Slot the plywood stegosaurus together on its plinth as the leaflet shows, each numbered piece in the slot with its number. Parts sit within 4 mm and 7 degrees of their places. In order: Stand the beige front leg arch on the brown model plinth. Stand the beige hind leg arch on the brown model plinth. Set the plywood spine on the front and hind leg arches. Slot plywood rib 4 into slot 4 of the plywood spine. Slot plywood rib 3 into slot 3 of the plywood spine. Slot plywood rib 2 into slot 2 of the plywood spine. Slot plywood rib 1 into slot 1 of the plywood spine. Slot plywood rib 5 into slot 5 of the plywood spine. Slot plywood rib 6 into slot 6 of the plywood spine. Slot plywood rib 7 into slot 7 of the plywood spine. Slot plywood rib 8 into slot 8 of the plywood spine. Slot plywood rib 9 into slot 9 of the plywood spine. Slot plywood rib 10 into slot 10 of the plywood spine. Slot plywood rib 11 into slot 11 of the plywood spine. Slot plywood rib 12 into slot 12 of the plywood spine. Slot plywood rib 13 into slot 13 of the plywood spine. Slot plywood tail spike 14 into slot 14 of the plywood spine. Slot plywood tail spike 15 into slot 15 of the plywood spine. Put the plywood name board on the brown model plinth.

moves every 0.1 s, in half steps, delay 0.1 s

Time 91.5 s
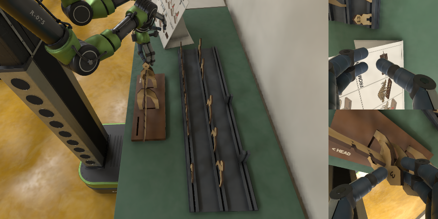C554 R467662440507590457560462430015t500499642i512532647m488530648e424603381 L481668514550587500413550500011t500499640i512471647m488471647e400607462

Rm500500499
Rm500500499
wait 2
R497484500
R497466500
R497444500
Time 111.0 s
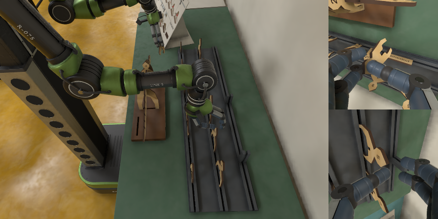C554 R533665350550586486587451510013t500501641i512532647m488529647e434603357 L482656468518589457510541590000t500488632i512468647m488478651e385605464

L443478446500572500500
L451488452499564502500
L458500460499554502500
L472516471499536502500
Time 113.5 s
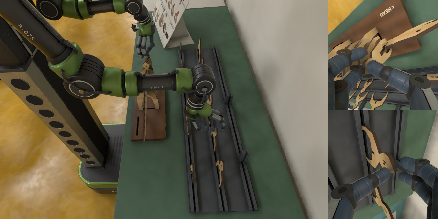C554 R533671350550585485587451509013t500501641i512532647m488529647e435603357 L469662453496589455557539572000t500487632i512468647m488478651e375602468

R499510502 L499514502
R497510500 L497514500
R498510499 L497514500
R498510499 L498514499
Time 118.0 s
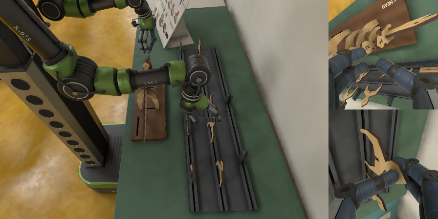C554 R529661353552585491585449516000t500511632i512522650m488523651e428605358 L473655456502588453547541578013t500499640i512468647m488471647e377602467

R415432568509452492500 L565484534492430507500
R409434574509448492500 L569490538492428507500
R405436578509446492500 L572492537492428507500
R402438582509444492500 L574496539491428506500
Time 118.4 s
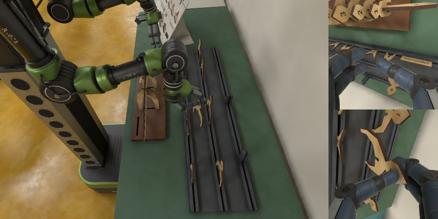C554 R516649365556582509576445535000t500511632i512523650m488523651e413607357 L483652461517586453512546588013t500499640i512468647m488471647e386605465

R401440583509442492500 L576498538492428507500
R401442583509440492500 L578500539492428507500
R401446583508440493500 L580502541492426507500
R403450584506440495500 L580504541492426507500
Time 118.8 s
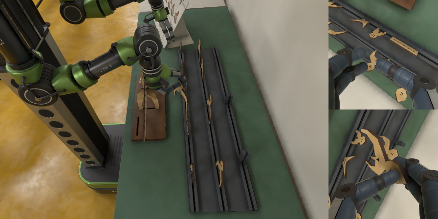C554 R500639379553579531558439554000t500511632i512523650m488523651e398607355 L496652468533585458474550583013t500499640i512468647m488471647e398607466

R404456586506440495500 L578504539494428505500
R409464586504440495500 L576506538494428505500
R414474586500440497500 L576506538492426507500
R423490585494442498500 L573508536491426506500
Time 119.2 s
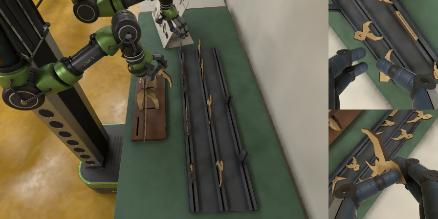C554 R482631395540576551532436570000t500511632i512523651m488523651e389605349 L512653476546585473438552559013t500499640i512468647m488471647e414607468

R432506582488444499500 L572508535491426506500
R447528576483448499500 L566512533492428507500
R459544570480452497500 L563514530492432507500
R471558561478458496500 L553520526494440505500
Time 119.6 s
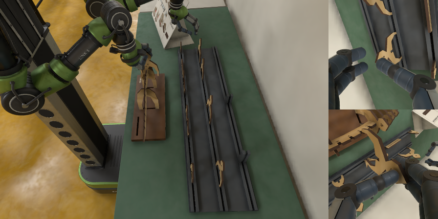C554 R472632407525579556510441580000t500511632i512523651m488523651e391605346 L523654481550585487420552530013t500499640i512468647m488471647e424606470

R481566551480466497500 L543524520495448504500
R489564534486478499500 L526532512496466502500
R494554521 L511536506
R496534509498496499500 L503528502
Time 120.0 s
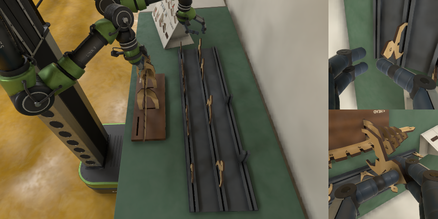C554 R468642416515585550492450586000t500511632i512523651m488523651e396606347 L531659485550587500413550502013t500499640i512468647m488471647e433604471

hold
hold
hold
R498500499
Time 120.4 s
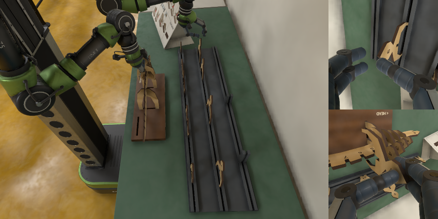C554 R468647417515585550490451587000t500511632i512523651m488523651e396606346 L531662486550587501413550500013t500499640i512468647m488471647e434604471

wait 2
R498500499
R500504500503500500500 L497502498
R499508502504500501500 L498508496
R499512502507498500500 L500512497498498499500
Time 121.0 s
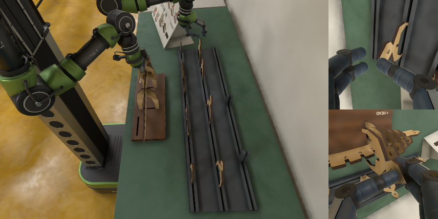C554 R468647417515585550490450586000t500511632i512523651m488523651e396606346 L531663485550587501413550500013t500499640i512468647m488471647e434604471

R499512502 L500512497
R499510502504500501500 L500512500
R500510500 L498514499
R498510499 L497514500
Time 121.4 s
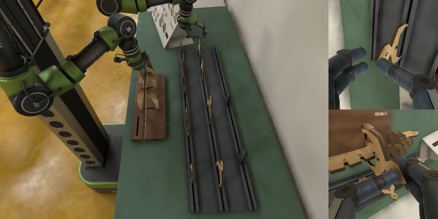C554 R468649418514584553490448585000t500511632i512523651m488523651e395606346 L532665485550587500413550499013t500499640i512468647m488471647e434604471

R498510499 L497514500
R497510500 L498514499
R497510500 L498512499
R497510500 L498512499
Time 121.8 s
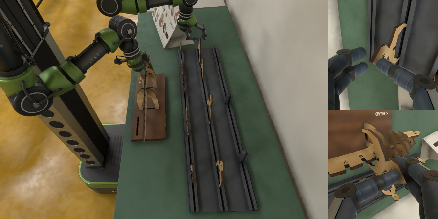C554 R468651418514584553491448585000t500511632i512523651m488523651e395606346 L532668485550586500414550498013t500499640i512468647m488471647e434604471

R498510499 L498512499
R498510499 L497514500
R498510499 L498514499
R497510498 L497514500
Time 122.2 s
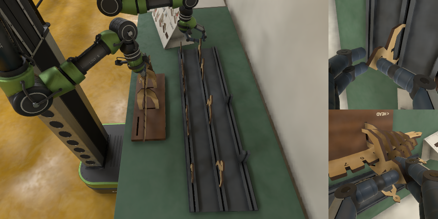C554 R468653418514583553491448585000t500511632i512523651m488523651e395606346 L532670485550586500414550498013t500499640i512468647m488471647e434603471

R497512498 L498514499
R498512499 L498514499
R497510500 L498512499
R497508500 L498512499
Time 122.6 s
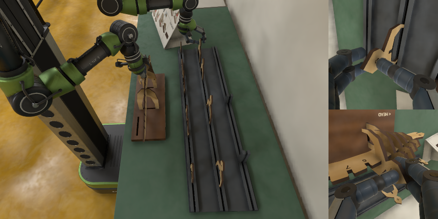C554 R468655418514584553491448585000t500511632i512523651m488523651e395606346 L532673485550586500414550498013t500499640i512468647m488471647e434603471

R497506500
hold
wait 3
Rt500498502i500493498m500495499
Rt500484511i500509500m500509500
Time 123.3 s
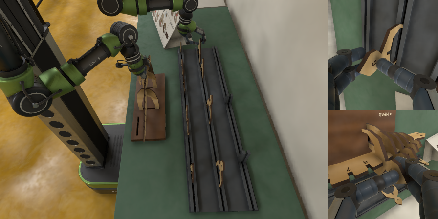C554 R468656418514583553491448585000t500512632i512523651m488523651e395606345 L532674485550586500414550498013t500499640i512468647m488471647e435603472

Rt500479512i500512500m500512500
R498500499t500479511
Rt500491504i500506499m500505499
Rt500505498i500500498m500500498
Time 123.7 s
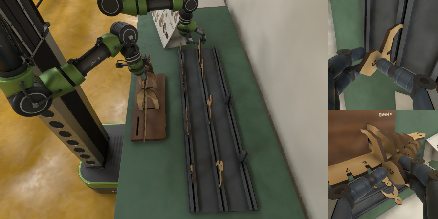C554 R468656418514584553491448585021t500494643i512532651m488532651e395606345 L532674485550586500414550498013t500499640i512468647m488471647e435603472

Rt500514494i500497498m500497498
Rt500516492m500497498
Ri500499498m500499498
hold
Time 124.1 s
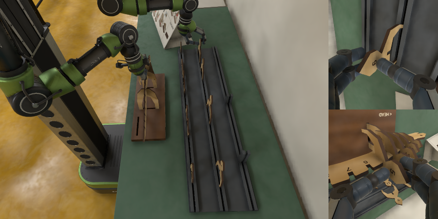C554 R468656418514584553491448585011t500503639i512531649m488531649e395606345 L532674485550586500414550498013t500499640i512468647m488471647e435603472

Rt500502499
hold
hold
Lt500491494i500509501m500507502
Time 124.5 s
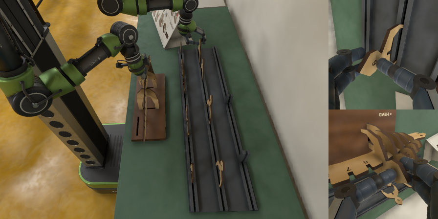C554 R468656418514584553491448585005t500509636i512531647m488531647e395606345 L532674485550586500414550498013t500499640i512468647m488471647e435603472

Li500507502
Rm500500499 Li500507502m500507502
Lt500496497i500509501m500510500
Lt500496497i500510500m500510500
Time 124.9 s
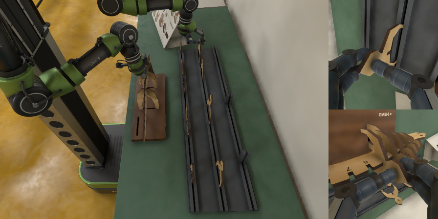C554 R468656418514584553491448585005t500509636i512531647m488531647e395606345 L532674485550586500414550498000t500492635i512474648m488475649e435603472

Lt500494496i500511499m500511499
Lt500493495i500513498m500511499
Lt500491494m500510498
Lt500491493
Lt500490492i500511497
hold
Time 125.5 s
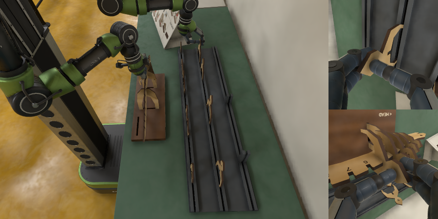C554 R468656418514584553491448585005t500509636i512531647m488531646e395606345 L532674485550586500414550498000t500490634i512477650m488477651e435603472

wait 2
R498484499 L497486500
R498466499 L497470500
R498444499 L497448500
R499432494 L492434497
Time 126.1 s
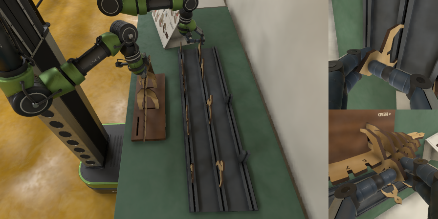C554 R468654418514584553491448585005t500509636i512531647m488531646e395606346 L532672485550586500414550499000t500489633i512477650m488477651e434603471

R510436477500508500500 L478426486500492497500
R524448455500518500500 L456426472498482496500
R539464432500530500500 L433428456496470492500
R548480414500538500500 L413430446494460491500
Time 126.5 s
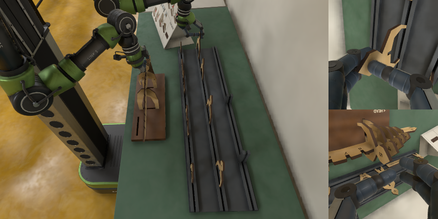C554 R470644415516583553494448585005t500509636i512531647m488531646e395606346 L529661484551586502414551495000t500489633i512477650m488477651e430605470

R558492398497544500500 L399430435493454490500
R565500389497550500500 L388432429493450490500
R571506381497554500500 L381432425492446491500
R576512377497556500500 L378434419490444493500
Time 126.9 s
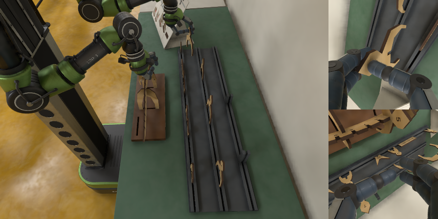C554 R480642399527584547514448584005t500509636i512531647m488531646e393606349 L514650474554583512421555473000t500489633i512477650m488477651e413607467

R578516371497558500500 L376434415492440494500
R581518368497560500500 L376436413491440496500
R582520366497562500500 L376438408491438498500
R583522365497562500500 L380442406492438501500
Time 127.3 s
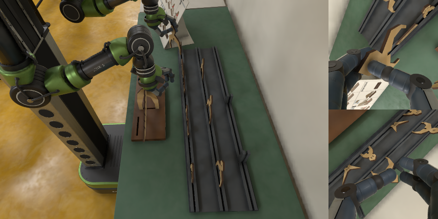C554 R495644375541584534544449574005t500509636i512531647m488531646e398607355 L492637458550582528439556444000t500488633i512477650m488477651e393606471

R583524365496562499500 L387448401490438503500
R585524366496562499500 L395456397491438506500
R584526368497560500500 L410466391491440508500
R582526369497560500500 L427478384493442510500
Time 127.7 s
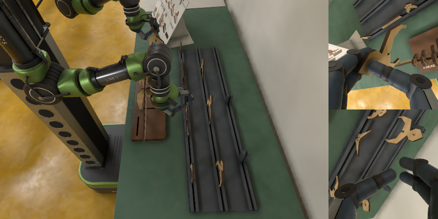C554 R507648356549585520564449558005t500509636i512531647m488531646e406607357 L475630445539583539459554426000t500488632i512477650m488477651e392606476

R580528372497558500500 L451492377493444512500
R575528379497556500500 L472506375493446512500
R571528388497552500500 L490524384496450515500
R563530397497548500500 L503542397497456513500
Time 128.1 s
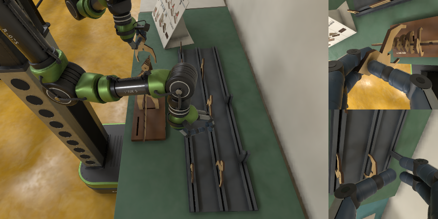C554 R523653332552585500581450531005t500509636i512531647m488531646e425606353 L466628423517587546484549414000t500488632i512477650m488477651e407607468

R555530411497540500500 L511562423502464511500
R543534430497532500500 L514574448503472510500
R527536455497522500500 L511572476502482507500
R511538478 L505560494500490503500
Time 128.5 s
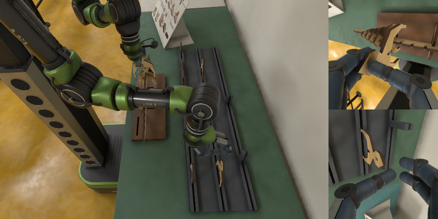C554 R532658318551585488586451514005t500509636i512531647m488531646e435603350 L467637411503587550498550413000t500488632i512477650m488477651e412607461

R502528494 L500538503
R499514502
hold
hold
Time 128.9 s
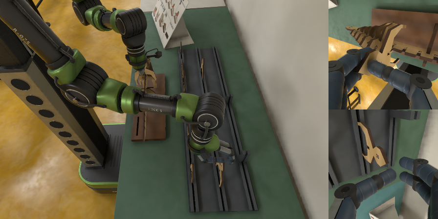C554 R533664315550585485587451510005t500509636i512531647m488531646e437602348 L468644410499587550501550413000t500488632i512477650m488477651e413607461

hold
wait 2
L498498503
R499496504 L496498505
hold
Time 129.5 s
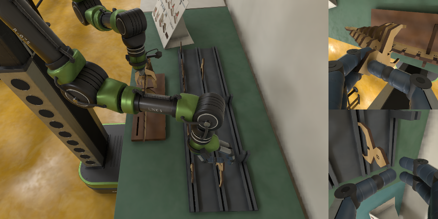C554 R533664315550585485587451510005t500509636i512531647m488531646e437602348 L468645410499587550501550413000t500488632i512477650m488477651e412607461

hold
R498498503
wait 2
L499502502
L500506503503500500500
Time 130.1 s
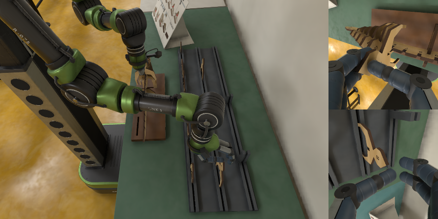C554 R533664316550585485587451510005t500509636i512531647m488531646e437602349 L468645411499587550501550413000t500488632i512477650m488477651e412607461

L500510503506500499500
L500512503507500498500
L499514502
L499514502
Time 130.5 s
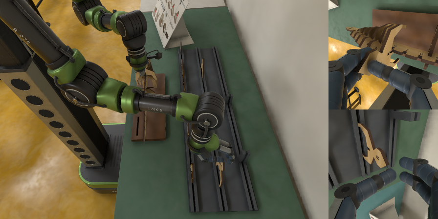C554 R533664316550585485587451510005t500509636i512531647m488531646e437602349 L468646411500585552501552415000t500488632i512477650m488477651e413607461

L499514502500500500500
L499514502
L498514503
L498514503
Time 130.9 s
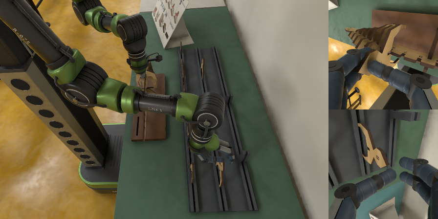C554 R533664316550585485587451510005t500509636i512531647m488531646e437602349 L468649411500585553501553415000t500488632i512477650m488477651e413607461

L498514503
L497514500
L497514500
L497514500
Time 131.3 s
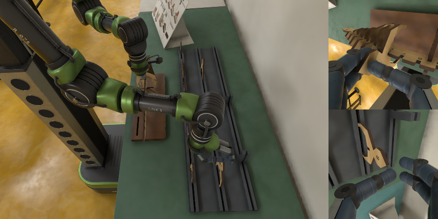C554 R533664316550585485587451510005t500509636i512531647m488531646e437602349 L468651411500585553501553415000t500488632i512477650m488477651e412607461

L499514502
L499512502
hold
hold
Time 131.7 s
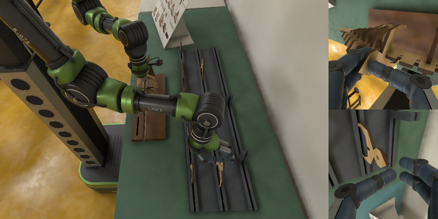C554 R533664316550585485587451510005t500509636i512531647m488531646e437602349 L468653411500585553501553415000t500488632i512477650m488477651e412607462

hold
hold
Lt500516510i500497500m500497500
Lt500521512i500495500m500495500
Li500494500m500494500
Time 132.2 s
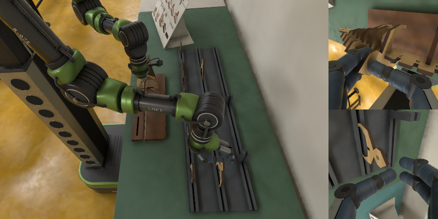C554 R533664316550585485587451510005t500509636i512531647m488531646e437602349 L468654411500585553501553415000t500489633i512476650m488477651e412607462

Lt500516507i500496499m500496499
Lt500500501i500499498m500499498
Lt500493498m500499498
Li500500498m500500498
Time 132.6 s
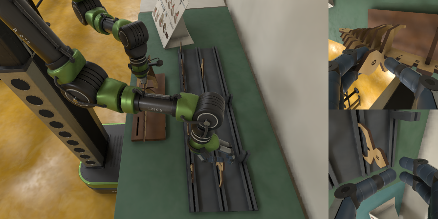C554 R533664316550585485587451510005t500509636i512531647m488531646e437602349 L468654411500585553501553415022t500510645i512472649m488472650e412607462

Lt500493497i500500498m500500498
hold
hold
Lm500500499
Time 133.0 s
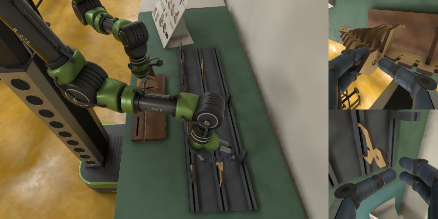C554 R533664316550585485587451510005t500509636i512531647m488531646e437602349 L468654411500585553501553415012t500501642i512473647m488473648e412607462

hold
hold
hold
L497484500
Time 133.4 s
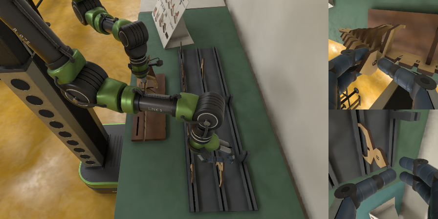C554 R533664316550585485587451510005t500509636i512531647m488531646e437602349 L468654411500585553501553415011t500500641i512473647m488473647e412607462

L497466500
L497444500
L501432498500502500500
L516436492500516500500
